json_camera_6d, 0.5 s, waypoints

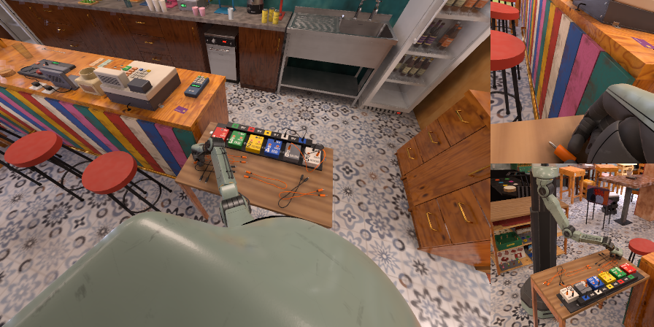R -290 -10 985, -26 69 68, -59 -67 44, 4, tips 23 35 128, 25 64 131, 8 52 90, -13 48 80. Base. Head 38 57. Camera 817, 0 -55 -83
{"arm": {"position": [-0.290, -0.010, 0.985], "rotation": [-0.759, 0.286, -0.585, -0.595, -0.670, 0.444], "gripper": 0.004, "thumb": [0.023, 0.035, 0.128], "index": [0.025, 0.064, 0.131], "middle": [0.008, 0.052, 0.090], "ring": [-0.013, 0.048, 0.080]}, "base": [0.000, 0.000, 0.000], "head": [0.655, 0.988]}

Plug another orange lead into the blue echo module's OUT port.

{"arm": {"position": [-0.290, -0.009, 0.986], "rotation": [-0.759, 0.286, -0.585, -0.594, -0.671, 0.444], "gripper": 0.000, "thumb": [0.023, 0.046, 0.125], "index": [0.026, 0.056, 0.127], "middle": [0.008, 0.052, 0.082], "ring": [-0.013, 0.048, 0.073]}, "base": [0.000, 0.000, 0.000], "head": [0.653, 0.988]}
